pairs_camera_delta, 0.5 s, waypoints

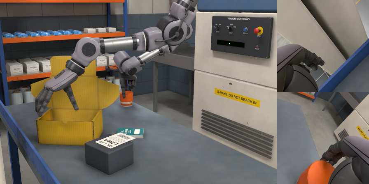R -66 9 1694, -1 97 25, 23 -24 94, 59, tips 13 11 124, 24 84 125, 5 86 125, -12 43 55, -28 40 51. L -264 56 1069, 1 97 26, 94 -9 33, 96, tips 15 12 123, 26 -105 124, 5 -106 125, -16 -106 122, -40 -102 103. Base. Camera 505, -1 -97 -26

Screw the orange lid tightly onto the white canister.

R: position x=+3 y=+0 z=+0 rotation rx=+0.2 ry=+6.4 rz=+1.0 grip=-15 thumb thumb_x=+5 thumb_y=+38 thumb_z=-9 index index_x=-2 index_y=-20 index_z=-2 middle middle_x=+0 middle_y=-20 middle_z=-4 ring ring_x=+0 ring_y=+0 ring_z=+0 little little_x=+0 little_y=+0 little_z=+0 | L: position x=+1 y=+1 z=-1 rotation rx=+0.0 ry=+0.0 rz=-0.1 | base forward=+0 left=+0 turn_left=+0.0
